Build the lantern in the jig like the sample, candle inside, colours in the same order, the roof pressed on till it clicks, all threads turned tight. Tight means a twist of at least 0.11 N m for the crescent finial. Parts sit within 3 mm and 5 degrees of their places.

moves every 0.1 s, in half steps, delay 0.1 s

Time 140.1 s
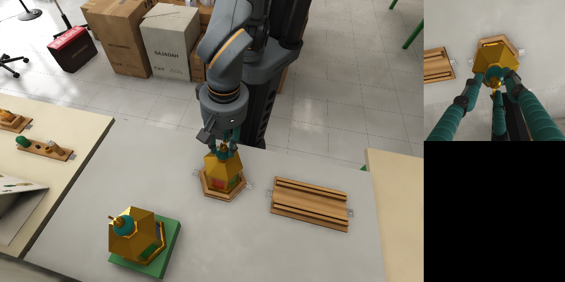C555 R504626331501600500404501473040e519530384

R500482500
R498460499
R499434502
R497422508494500498530
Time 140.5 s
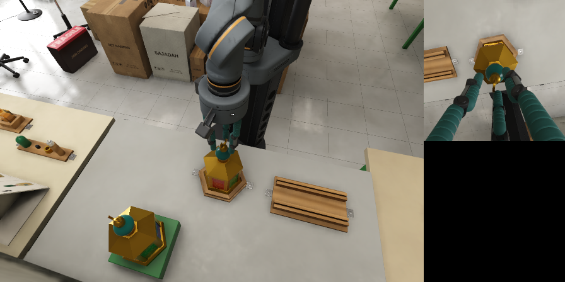C555 R504619331501600500404501473040e519529385

R494426515483500493500
R491440523474500489500
R488456528467500487500
R486466527466502486500
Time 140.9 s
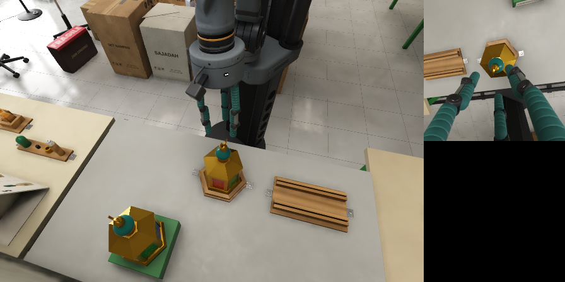C555 R502604335506599484404502473059e520524398

R488470528467502487500
R489472526471500489500
R491478520475500490500
R494486513484500491500
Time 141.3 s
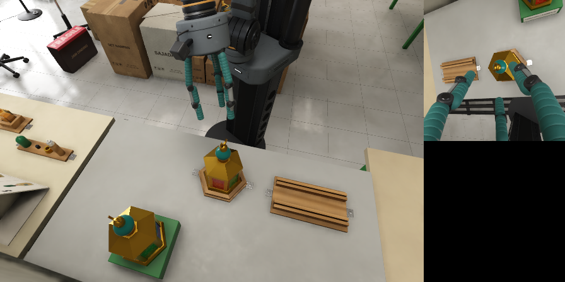C555 R500598341515591461404504473070e522522417

hold
R500500500500500500500
hold
hold
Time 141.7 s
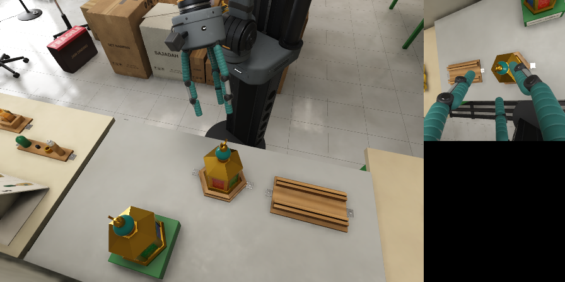C555 R499596342517588456404505473070e523523421

hold
hold
hold
hold
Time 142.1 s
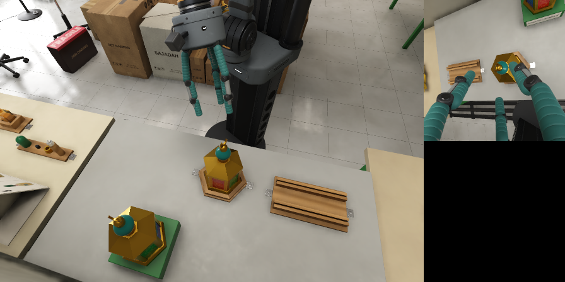C555 R499596342517588456404505473070e523523421

hold
hold
hold
hold
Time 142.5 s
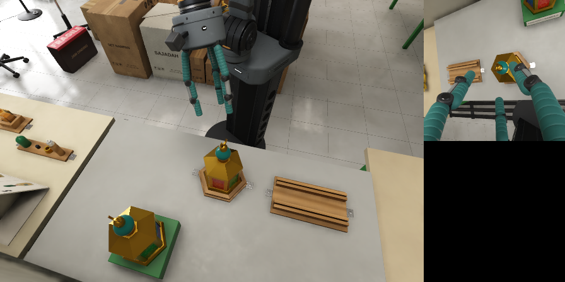C555 R499596342517588456404505473070e523523421

hold
hold
hold
hold
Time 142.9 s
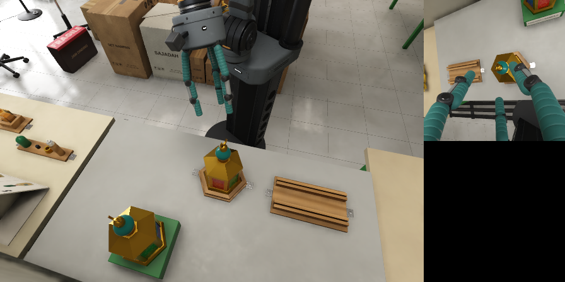C555 R499596342517588456404505473070e523523421

done
